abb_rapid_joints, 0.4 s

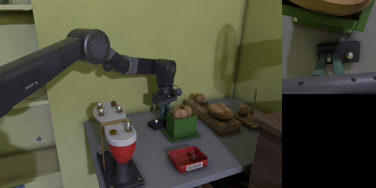R joints 4 85 17 0 77 -75, 821 -113 35, 0 0 -100, -95 33 0, 14. Torso joints 473. Camera 31 -525 479, 77 53 -35, 56 -83 -1
MoveAbsJ [3.6,85.4,17.1,0.1,77.5,-74.6], vmax, fine, tool0;
g_MoveTo 14.2;
Set_torso [473.4];

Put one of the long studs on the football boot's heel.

MoveAbsJ [3.6,79.8,18.5,0.1,81.9,-82.8], vmax, fine, tool0;
g_MoveTo 6.3;
